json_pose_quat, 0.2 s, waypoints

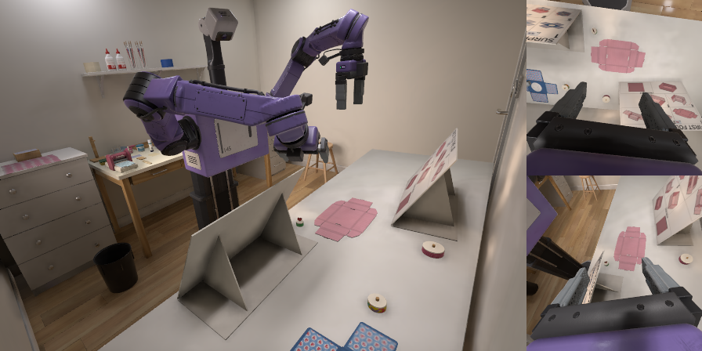R 529 -97 333, -31 70 -64, 91 40 0, 94. L 513 160 431, 0 0 -100, 0 100 0, 94. Camera 934 -623 552, -69 63 -37, 70 71 -9
{"right": {"position": [0.529, -0.097, 0.333], "rotation": [0.355, -0.494, -0.759, -0.232], "gripper": 0.094}, "left": {"position": [0.513, 0.160, 0.431], "rotation": [0.000, 0.000, 1.000, 0.000], "gripper": 0.094}}

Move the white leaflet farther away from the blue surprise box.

{"right": {"position": [0.520, -0.139, 0.315], "rotation": [0.327, -0.551, -0.764, -0.075]}}
